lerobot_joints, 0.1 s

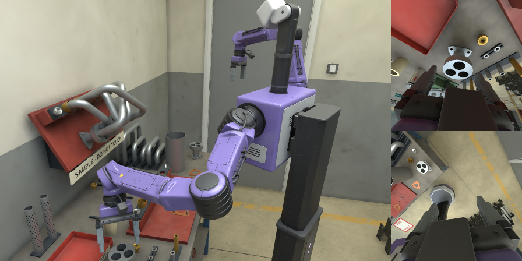R joints 169 2 -19 90 30 -94 9, 468 -379 1267, 0 0 -100, 0 -100 0, 94. L joints 119 121 52 108 -77 -122 6, 228 610 907, -30 17 -94, -49 -87 0, 94. Torso joints 818. Base. Camera -348 932 1523, 61 -71 -36, -75 -66 2
{"right_j1.pos": 168.9, "right_j2.pos": 2.3, "right_j3.pos": -19.2, "right_j4.pos": 90.0, "right_j5.pos": 29.8, "right_j6.pos": -94.2, "right_j7.pos": 8.7, "right_grip.pos": 100, "left_j1.pos": 118.6, "left_j2.pos": 121.1, "left_j3.pos": 52.0, "left_j4.pos": 108.2, "left_j5.pos": -77.4, "left_j6.pos": -122.4, "left_j7.pos": 6.0, "left_grip.pos": 100, "t1.pos": 818.3, "forward.pos": 0.0, "left.pos": 0.0, "turn_left.pos": 0.0}

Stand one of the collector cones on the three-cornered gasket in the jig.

{"right_j1.pos": 168.9, "right_j2.pos": 2.3, "right_j3.pos": -19.2, "right_j4.pos": 90.0, "right_j5.pos": 29.8, "right_j6.pos": -94.2, "right_j7.pos": 8.7, "right_grip.pos": 100, "left_j1.pos": 119.4, "left_j2.pos": 122.0, "left_j3.pos": 48.9, "left_j4.pos": 106.8, "left_j5.pos": -81.4, "left_j6.pos": -118.3, "left_j7.pos": 3.1, "left_grip.pos": 100, "t1.pos": 818.3, "forward.pos": 0.1, "left.pos": 0.0, "turn_left.pos": 0.0}
